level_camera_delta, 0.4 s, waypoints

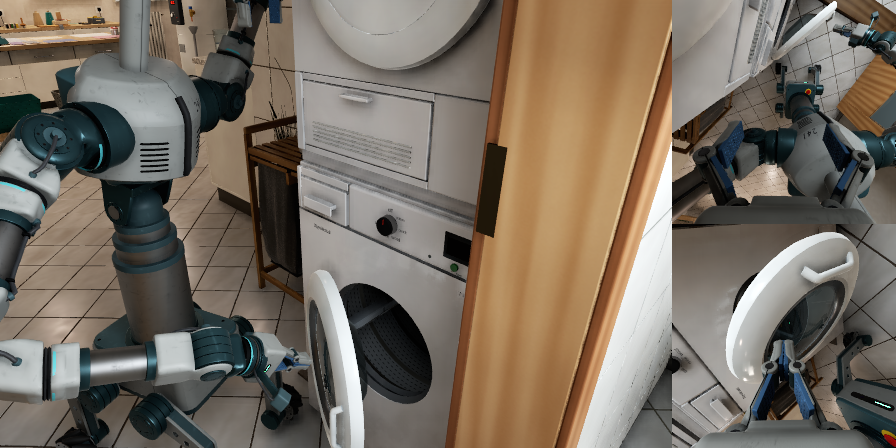R -72 629 690, 59 58 56, -58 79 -20, 0. L -146 62 1000, 0 100 0, -43 0 -90, 96. Camera 1200, -1 44 90, 100 1 0

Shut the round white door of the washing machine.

R548500512500500500501 L500500500500500500500
